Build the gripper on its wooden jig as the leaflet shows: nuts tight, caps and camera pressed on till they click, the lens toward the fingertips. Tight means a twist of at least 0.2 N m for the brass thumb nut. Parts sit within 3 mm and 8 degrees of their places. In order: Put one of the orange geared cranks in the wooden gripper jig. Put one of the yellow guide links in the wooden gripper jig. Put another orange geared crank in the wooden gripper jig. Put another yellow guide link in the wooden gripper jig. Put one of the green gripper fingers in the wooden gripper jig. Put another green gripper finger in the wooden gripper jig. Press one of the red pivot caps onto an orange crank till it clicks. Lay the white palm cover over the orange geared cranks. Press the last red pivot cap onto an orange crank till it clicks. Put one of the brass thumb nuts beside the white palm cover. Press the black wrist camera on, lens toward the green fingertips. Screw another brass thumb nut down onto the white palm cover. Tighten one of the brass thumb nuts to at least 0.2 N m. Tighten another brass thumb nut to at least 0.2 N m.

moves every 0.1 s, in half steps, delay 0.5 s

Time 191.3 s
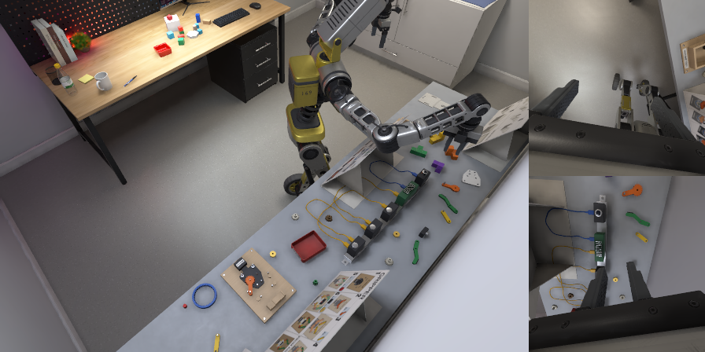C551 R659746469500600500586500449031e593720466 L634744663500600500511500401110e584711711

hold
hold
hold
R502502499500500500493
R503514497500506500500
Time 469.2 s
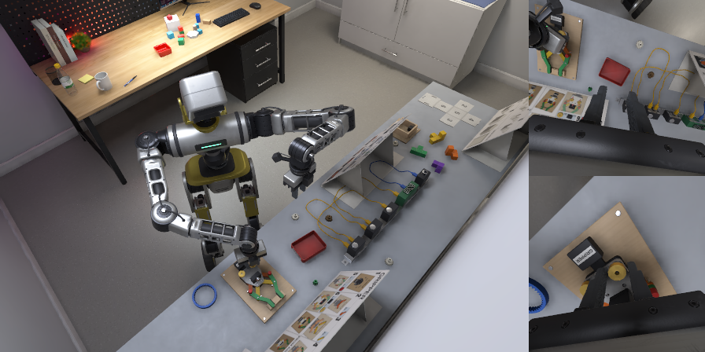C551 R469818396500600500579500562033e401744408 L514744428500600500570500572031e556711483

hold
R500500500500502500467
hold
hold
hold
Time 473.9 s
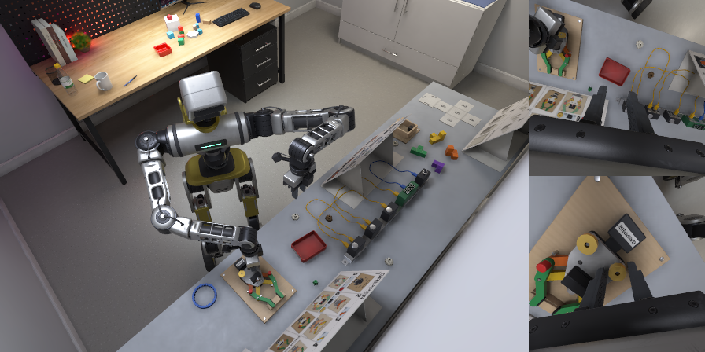C551 R469818396500600500460500591033e399752410 L514744428500600500570500572031e556711483

R500500500500386500500
R501500502500386500500
R501500502500388500500
R500500500500388500500
R500500500500386500500
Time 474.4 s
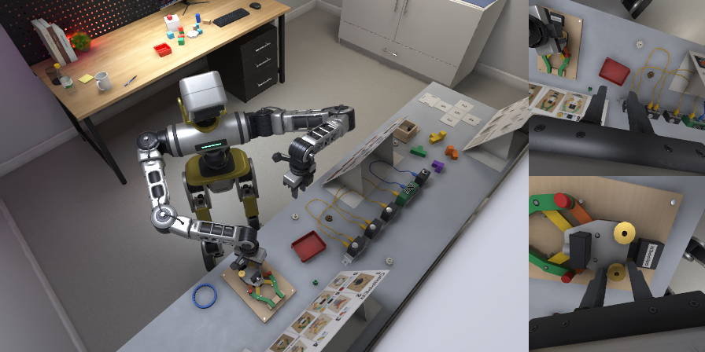C551 R469818396500600500402500521033e400749409 L514744428500600500570500572031e556711483

R500500500500386500500
R500500500500386500500
R500500500500386500500
R500500500500386500500
R500498500500388500500
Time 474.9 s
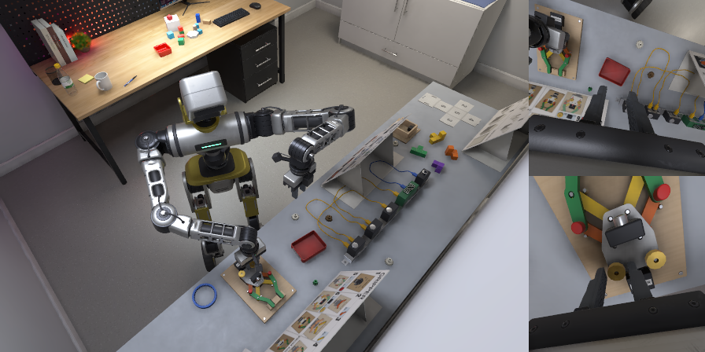C551 R469818396499600500433500425033e400747409 L514744428500600500570500572031e556711483

R500498500502388499500
R500500500502386499500
R499502498500386500500
R500500500500386500500
R500500500500386500500
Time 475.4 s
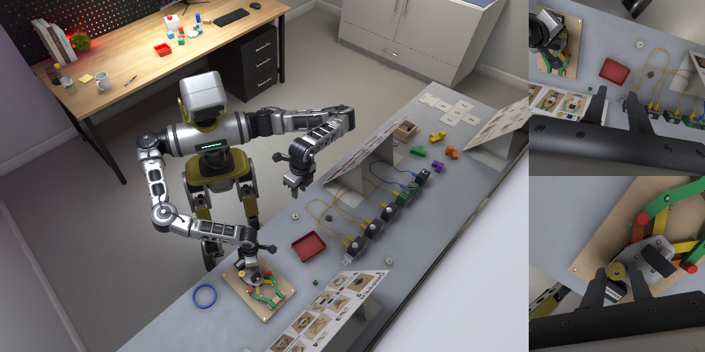C551 R469818396499600500533500405033e400746408 L514744428500600500570500572031e556711483

R500500500500386500500
R500500500500388500500
R500500500500388500500
R500500500500386500500
R500500500500404500500
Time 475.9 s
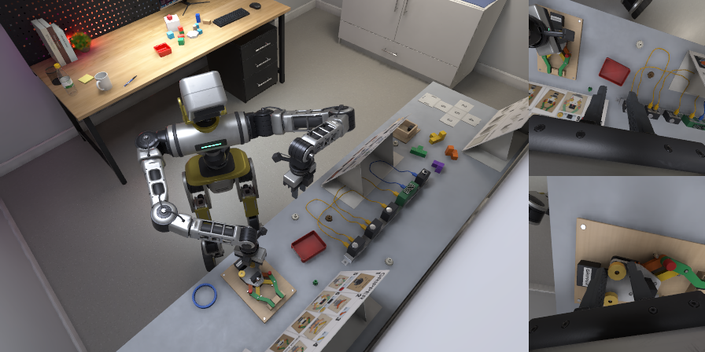C551 R469818396500600500598501482033e401744408 L514744428500600500570500572031e556711483

R500500500500448500500
R500500500500484500500
hold
hold
R500500500500500500467
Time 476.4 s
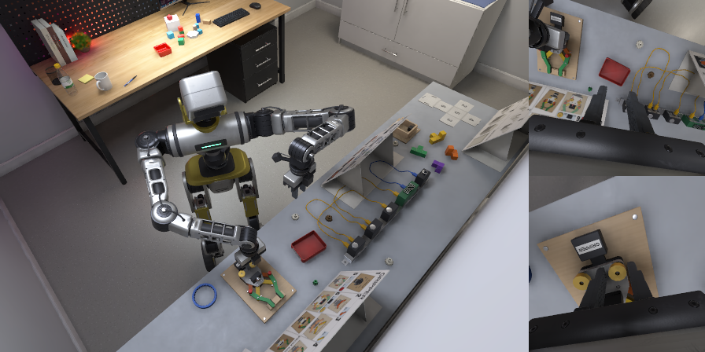C551 R469818396500600500560500580033e401744408 L514744428500600500570500572031e556711483

hold
hold
hold
R499500498500518500500
R499500498500560500500
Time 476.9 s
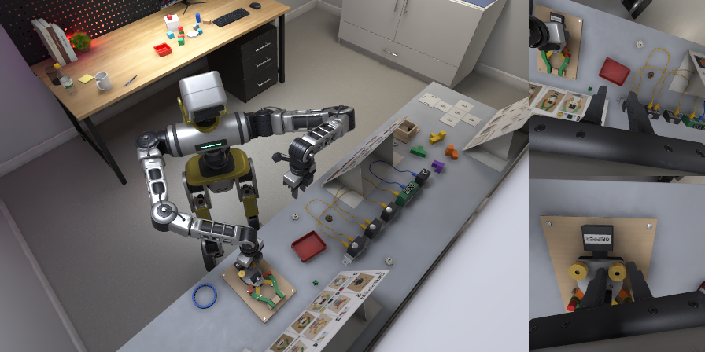C551 R469818396500600500554500584027e401744408 L514744428500600500570500572031e556711483

R499500498500596500500
R499500498500610500500
R499500498500612500500
R499500498500612500500
R499500498500612500500
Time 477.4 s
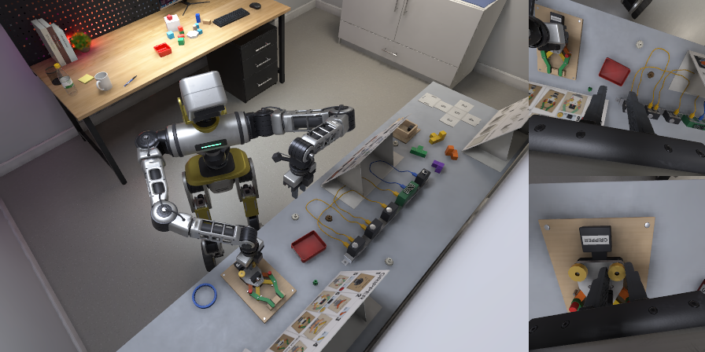C551 R469818396500600500569500572025e401744408 L514744428500600500570500572031e556711483

R499500498500612500500
R499500498500612500500
R499500498500610500500
R499500498500610500500
R499500498500612500500
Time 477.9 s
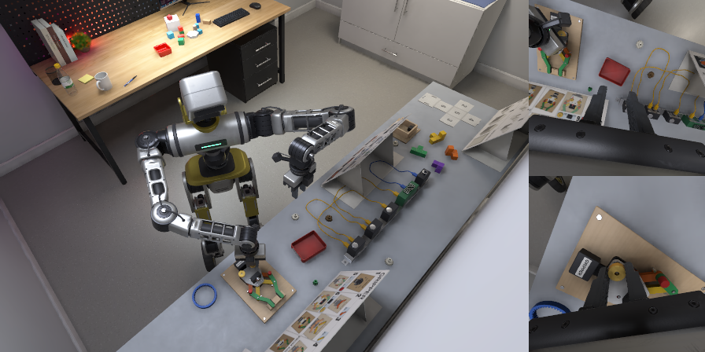C551 R469818396500600500595500468025e401745408 L514744428500600500570500572031e556711483

R499500498500612500500
R499500498500612500500
R499500498500612500500
R497500499502612499500
R497500499502612499500
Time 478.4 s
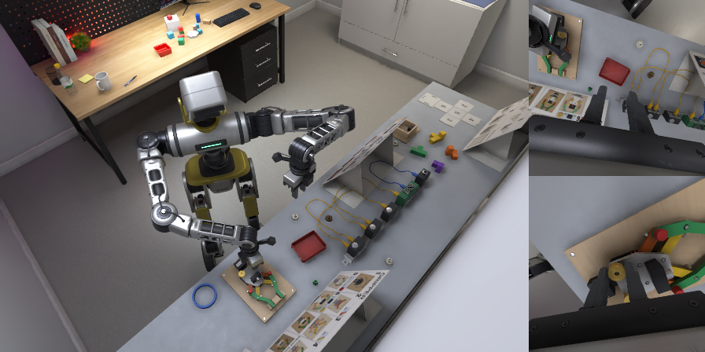C551 R469818396500600500521500402025e400746409 L514744428500600500570500572031e556711483

R499500498500612500500
R500500500500606500500
R500500500500590500500
R500500500502572499500
R498500501502556499500
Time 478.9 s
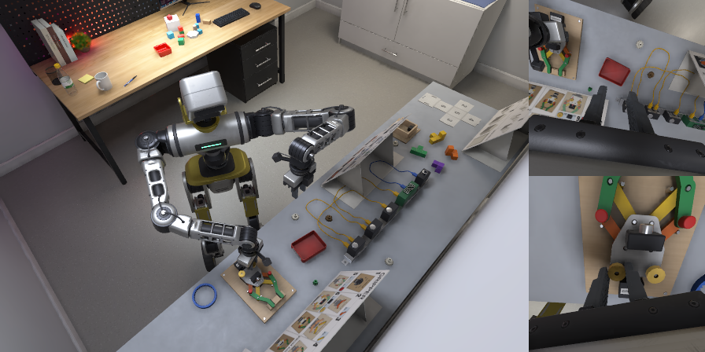C551 R469818396500600500426500432025e400748409 L514744428500600500570500572031e556711483

R498500501500538500500
hold
R499500498500504500500
hold
hold
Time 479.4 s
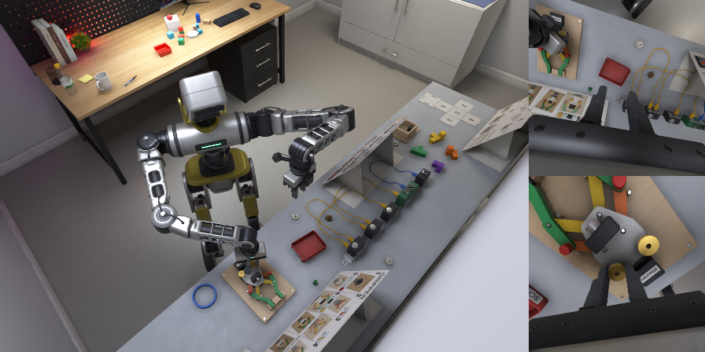C551 R469818396500600500400500495024e399749409 L514744428500600500570500572031e556711483

R500500500500518500500
R500500500500536500500
R500500500500538500500
R500500500500530500500
R500500500500518500500
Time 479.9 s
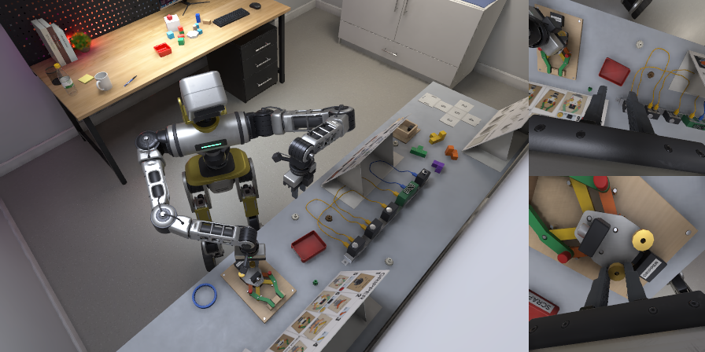C551 R469818396500600500400500500023e399749409 L514744428500600500570500572031e556711483

hold
hold
R500500500500544500500
R500500500500584500500
R500500500500590500500
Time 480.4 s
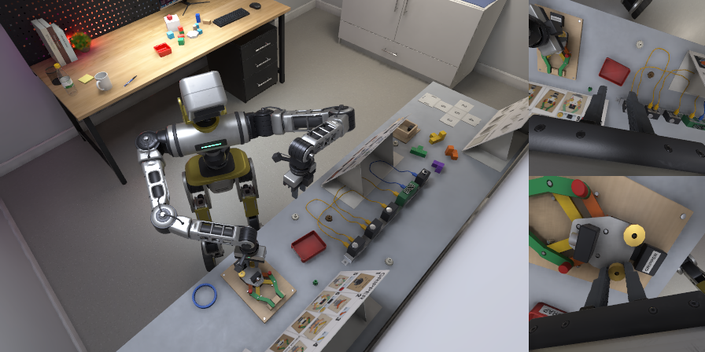C551 R469818396500600500403500523023e399750409 L514744428500600500570500572031e556711483

R499500498500578500500
R500500500500562500500
R500500500500546500500
R500500500500526500500
hold
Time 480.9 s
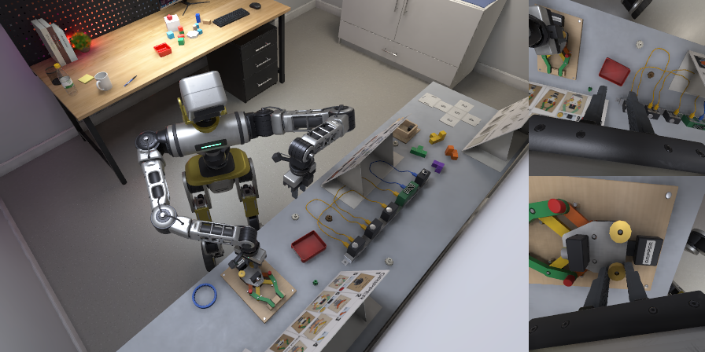C551 R469818396500600500426500568025e399751410 L514744428500600500570500572031e556711483

hold
R502500499500500500510
R502500499500500500508
hold
R500492500
